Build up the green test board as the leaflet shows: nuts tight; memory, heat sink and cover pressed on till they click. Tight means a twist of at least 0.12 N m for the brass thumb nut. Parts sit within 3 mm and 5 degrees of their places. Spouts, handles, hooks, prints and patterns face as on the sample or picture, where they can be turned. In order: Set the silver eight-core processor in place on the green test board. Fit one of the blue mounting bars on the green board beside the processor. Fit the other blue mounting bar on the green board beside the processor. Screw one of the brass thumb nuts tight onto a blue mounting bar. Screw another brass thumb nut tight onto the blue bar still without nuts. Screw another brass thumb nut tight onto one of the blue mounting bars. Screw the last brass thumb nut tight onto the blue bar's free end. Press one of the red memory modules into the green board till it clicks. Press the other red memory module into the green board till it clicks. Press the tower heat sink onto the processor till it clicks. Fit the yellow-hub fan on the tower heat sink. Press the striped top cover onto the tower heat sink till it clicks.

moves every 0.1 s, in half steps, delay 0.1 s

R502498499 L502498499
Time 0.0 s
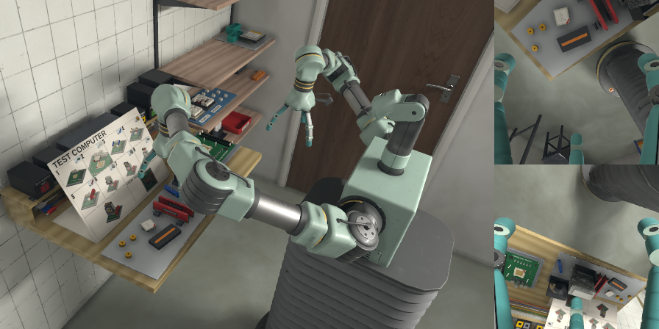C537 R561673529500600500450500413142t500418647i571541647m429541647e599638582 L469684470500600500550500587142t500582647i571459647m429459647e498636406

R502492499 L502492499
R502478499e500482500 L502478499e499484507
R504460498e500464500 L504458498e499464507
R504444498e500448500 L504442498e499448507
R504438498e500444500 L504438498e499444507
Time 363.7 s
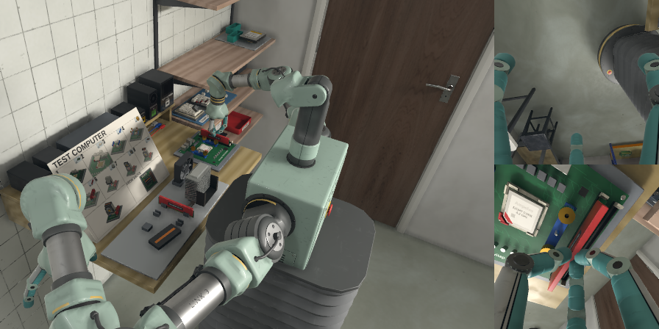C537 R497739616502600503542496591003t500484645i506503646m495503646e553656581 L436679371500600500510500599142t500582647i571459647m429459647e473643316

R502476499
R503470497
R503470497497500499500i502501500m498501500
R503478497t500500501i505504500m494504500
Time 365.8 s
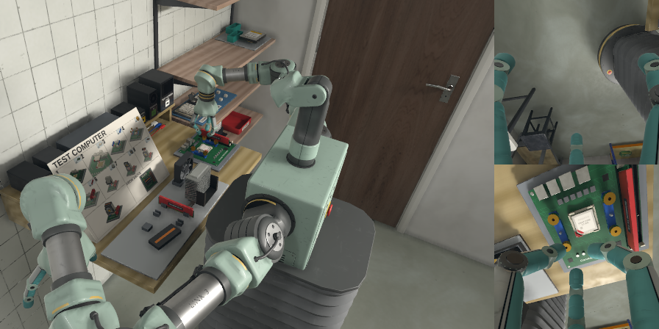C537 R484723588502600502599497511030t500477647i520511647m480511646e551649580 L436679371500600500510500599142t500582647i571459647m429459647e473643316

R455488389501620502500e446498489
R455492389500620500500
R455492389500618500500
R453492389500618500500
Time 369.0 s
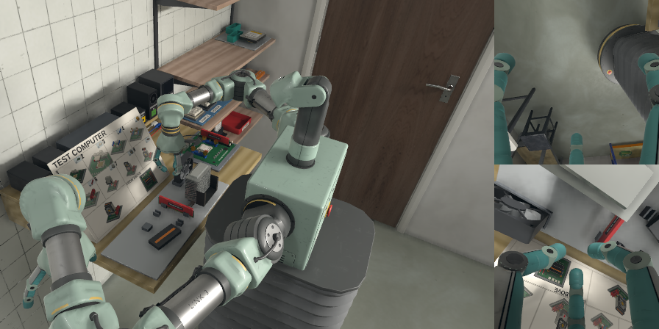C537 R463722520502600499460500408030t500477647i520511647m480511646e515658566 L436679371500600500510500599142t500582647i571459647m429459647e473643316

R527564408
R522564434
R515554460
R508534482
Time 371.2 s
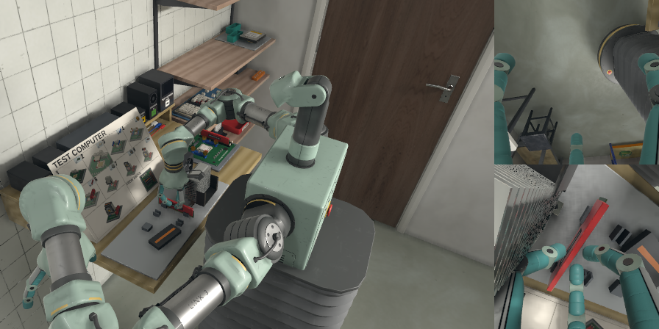C537 R467742505503600499460500408017t500477647i512507647m489507646e509672560 L436679371500600500510500599142t500582647i571459647m429459647e473643316

hold
Ri495497498
hold
hold
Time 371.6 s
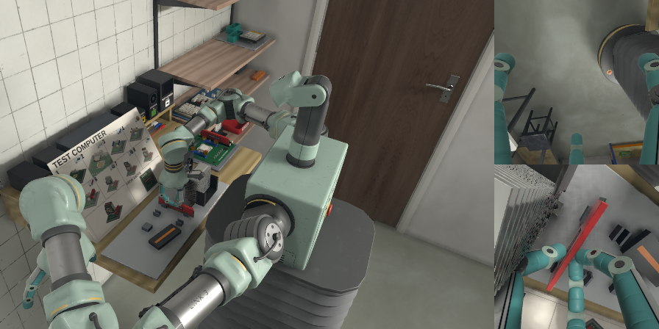C537 R467742505503600499460500408009t500477646i506503645m493503645e509672560 L436679371500600500510500599142t500582647i571459647m429459647e473643316

hold
Rt500505500i498500501m502500501
hold
Rt500505500i497499501m503500501
Rt500505500m503499500
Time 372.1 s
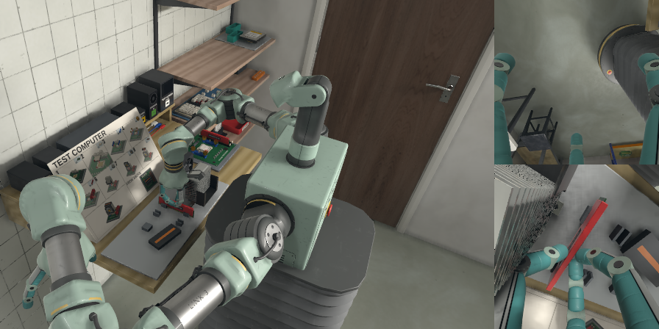C537 R467742505503600499460500408007t500481647i507503647m493503646e509672560 L436679371500600500510500599142t500582647i571459647m429459647e473643316

Rt500511495i486492490m514493491
Rt500521487i473485476m527485477
Rt500529480i465480463m535480464
Ri466481465m534481465
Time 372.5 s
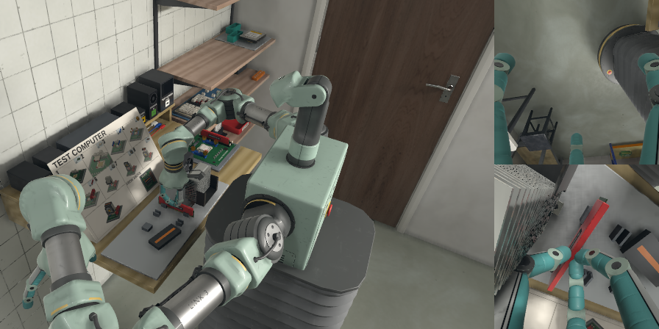C537 R467742505503600499460500408002t500484646i505502646m495502646e509672560 L436679371500600500510500599142t500582647i571459647m429459647e473643316

hold
Ri466481466
Rt500527483m534481466
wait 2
R503478501
R503454503501498502500
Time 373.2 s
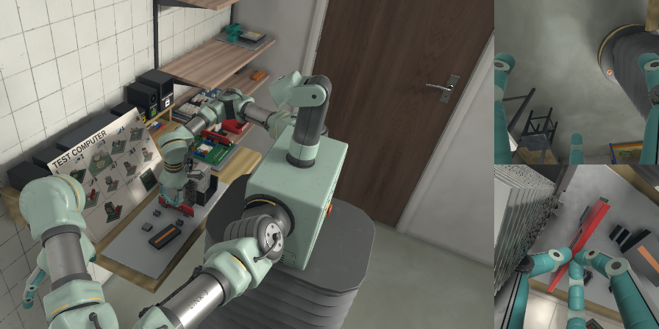C537 R467742505503600499460500408001t500485645i505502646m495502646e509671560 L436679371500600500510500599142t500582647i571459647m429459647e473643316

R504418509501492502500
R506390517500488500500
R508368521500484500500
R509360524498482501500
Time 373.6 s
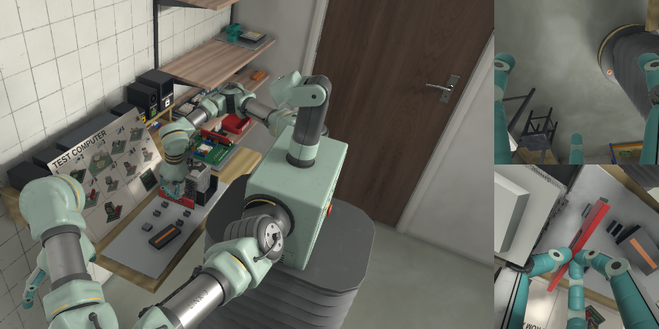C537 R468729506502600499464500407001t500485645i505502646m495502646e510661562 L436679371500600500510500599142t500582647i571459647m429459647e473643316

R512360532498476501500
R517370543498468501500
R524406572500444500500
R531446602501422502500
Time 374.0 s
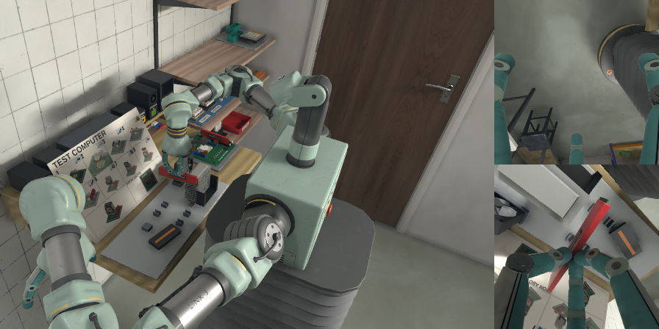C537 R469710511502600499475499403001t500485645i505502646m495502646e514650565 L436679371500600500510500599142t500582647i571459647m429459647e473643316

R537482625499406503500
R542502636499398503500
R542516638499394503500
R542524638499392503500
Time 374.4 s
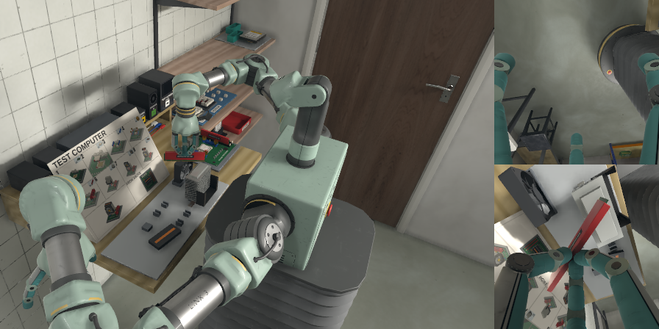C537 R474704529501600499522499402001t500485645i505502646m495502646e529643573 L436679371500600500510500599142t500582647i571459647m429459647e473643316

R542528636501392502500
R542530636501392504500
R541530634501394504500
R540530637501394504500
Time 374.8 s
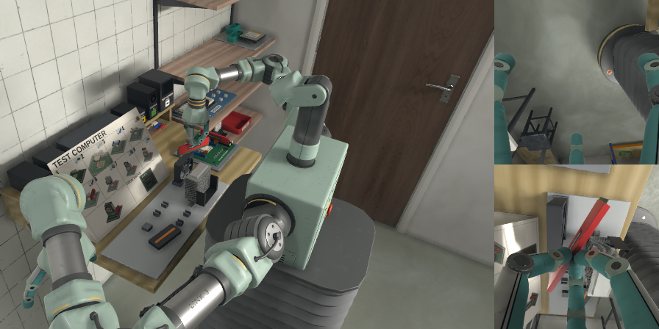C537 R480708551500600499573499432001t500485645i505502646m495502646e545644578 L436679371500600500510500599142t500582647i571459647m429459647e473643316

R542530636501394504500
R542532636503392503500
R542532636503392503500
R541530634503394503500e531506503
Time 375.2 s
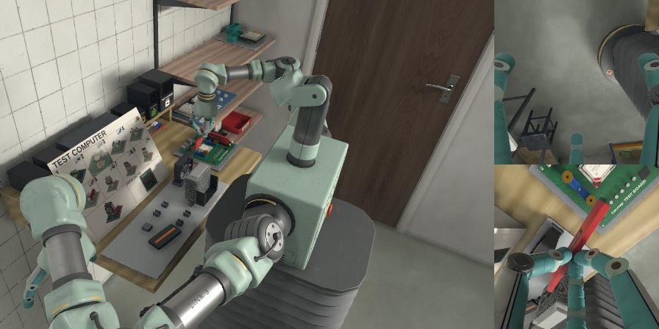C537 R487714576499600499600501492001t500485645i505502646m495502646e559647581 L436679371500600500510500599142t500582647i571459647m429459647e473643316

R541530634503394503500
R541530634503394503500
R541530634503392503500
R540534632503394503500
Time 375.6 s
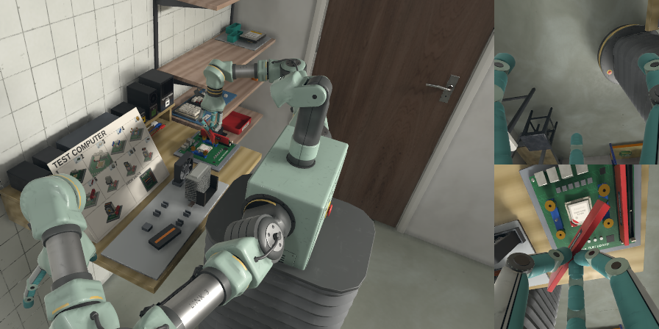C537 R493719595498600499591502542001t500485645i505502646m495502646e562648581 L436679371500600500510500599142t500582647i571459647m429459647e473643316

R538542620503404503500
R533550603505418502500
R524552572505442502500
R515548544503462501500
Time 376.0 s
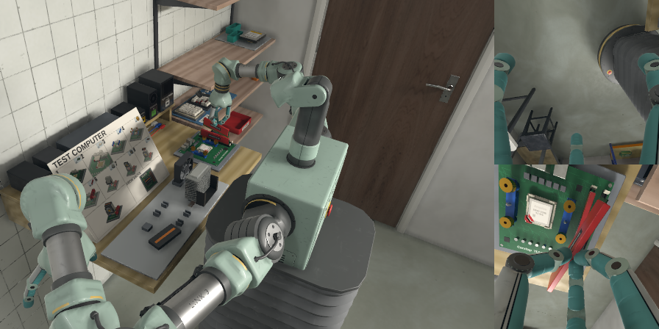C537 R499726616497600499556503583001t500485645i505502646m495502646e560651581 L436679371500600500510500599142t500582647i571459647m429459647e473643316

R507532519
hold
R502504499503498501500
hold
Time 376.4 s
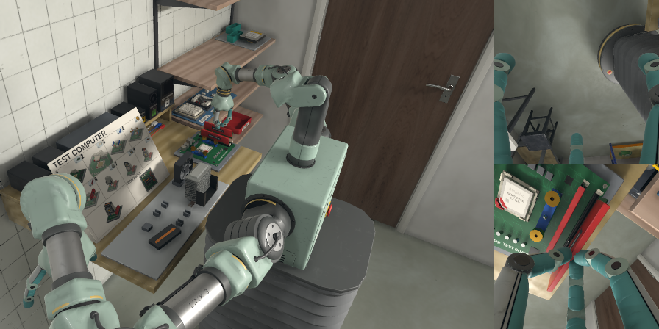C537 R500733622497600499541502591001t500485645i505502646m495502646e557655581 L436679371500600500510500599142t500582647i571459647m429459647e473643316

hold
hold
R499498498
R499502496501500497500
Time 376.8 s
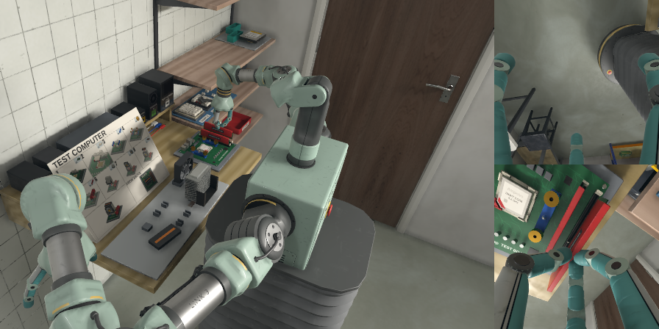C537 R500733622497600500541501591001t500485645i505502646m495502646e557655581 L436679371500600500510500599142t500582647i571459647m429459647e473643316

R498508494503500497500
R499510496
R500512496
R501512497
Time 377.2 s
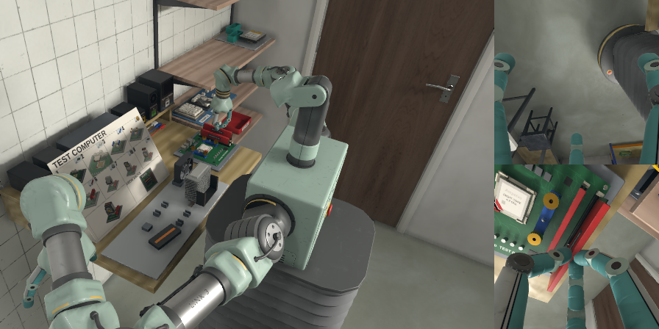C537 R500735621498600501541500591001t500485645i505502646m495502646e556655581 L436679371500600500510500599142t500582647i571459647m429459647e473643316

R501512497
R502512499
R502512499
R502514499
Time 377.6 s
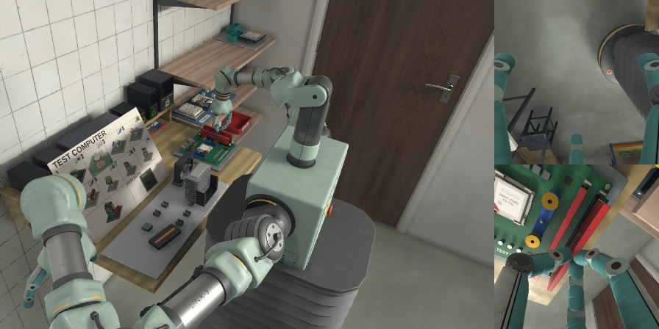C537 R500737621498600501541500591001t500485645i505502646m495502646e556656581 L436679371500600500510500599142t500582647i571459647m429459647e473643316

R500518500
R500520500
R500520500
R500524500
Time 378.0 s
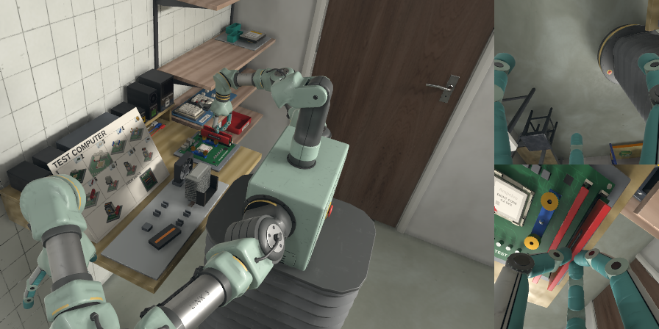C537 R500738621498600501541500591001t500485645i504502645m495502646e555657581 L437679371500600500510500599142t500582647i571459647m429459647e473643316

R500528500t500527482
R500532500
R499500503
Rt500526483
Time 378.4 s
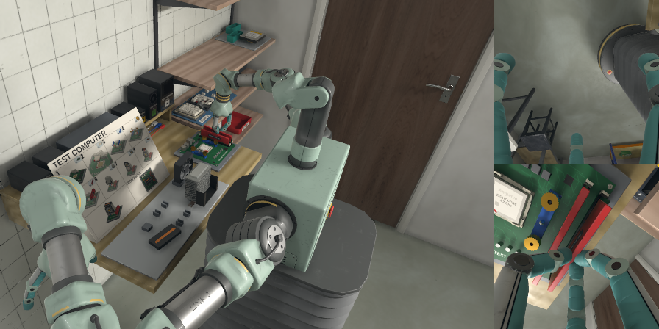C537 R499739621497600502541500591001t500486644i504503645m495503646e554658581 L436679370500600500510500599142t500582647i571459647m429459647e473643316

hold
hold
R502496499
hold
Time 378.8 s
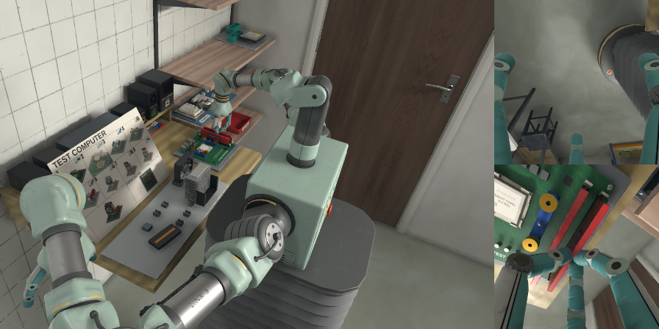C537 R500739621498600501541500591001t500485645i504502645m495502646e555658581 L436679371500600500510500599142t500582647i571459647m429459647e473643316

R499496498500500500500t500514493i481489486m520489486
Rt500499500i499500500m501500500
R499490498i501500500m499500500
R501482497i500500499m500500499
R501474497i499499499m501499499
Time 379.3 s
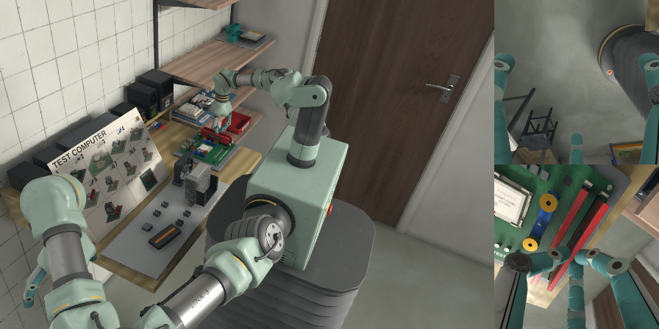C537 R500739621498600501541500591006t500482646i506504647m493503647e555657581 L436679371500600500510500599142t500582647i571459647m429459647e473643316

R502468499
R504472499t500501500i502502499m498502499
Rt500501501i505504500m496504500
Rt500502501m496504500
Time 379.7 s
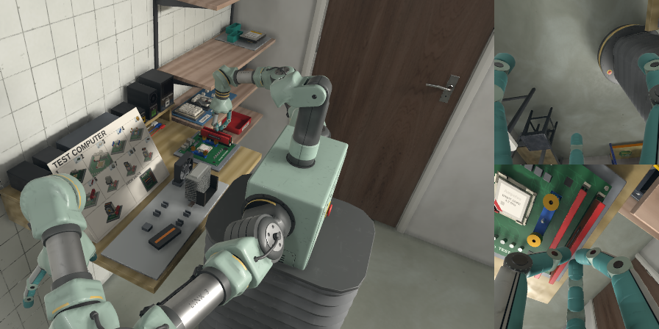C537 R499735621498600501541500591005t500484645i507503646m492503646e556656581 L436679371500600500510500599142t500582647i571459647m429459647e473643316

Rt500502501
hold
hold
hold
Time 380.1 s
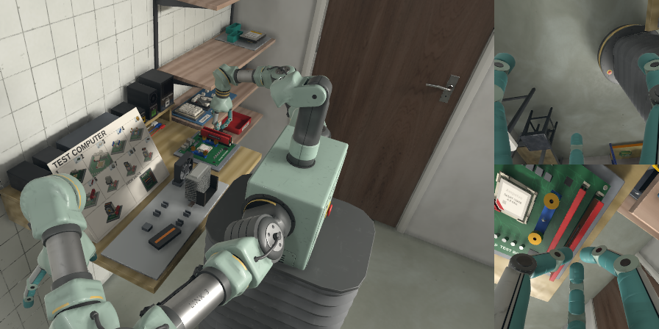C537 R500734621498600501541500591011t500486646i512507646m488507646e556655581 L436679371500600500510500599142t500582647i571459647m429459647e473643316

R501496497
R500496496
hold
hold
R503496497
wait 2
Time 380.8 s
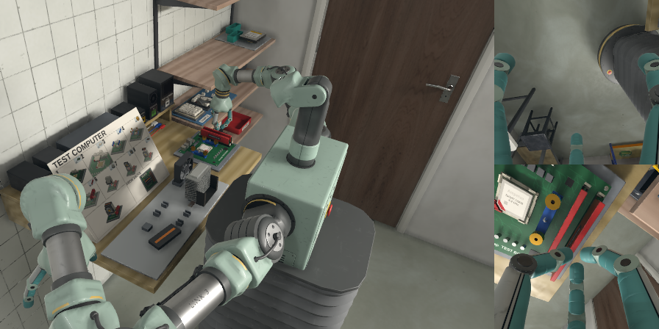C537 R499734621498600501541500591011t500486646i512507646m488507646e556655581 L436679371500600500510500599142t500582647i571459647m429459647e473643316

hold
R500482496t500491500i508505500m492505500
R499466487500506500500t500482500i515509500m485509500
R497456458500518500500t500476500i521512500m479512500
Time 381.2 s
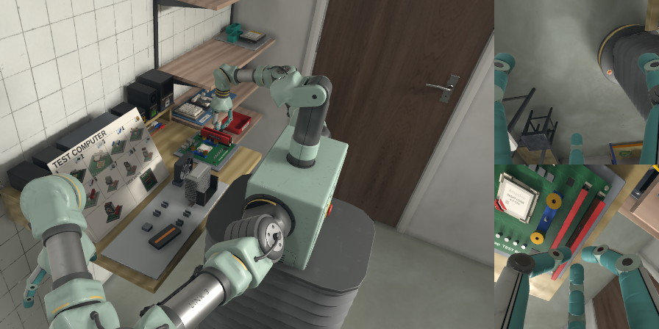C537 R499733621498600501541500591019t500482646i515509646m485509646e556655581 L436679371500600500510500599142t500582647i571459647m429459647e473643316

R493456426500534500500t500474500i524514500m476513500
R489456395500546500500t500482500i518510500m482510500
R487456378500554500500
R486456370500558500500
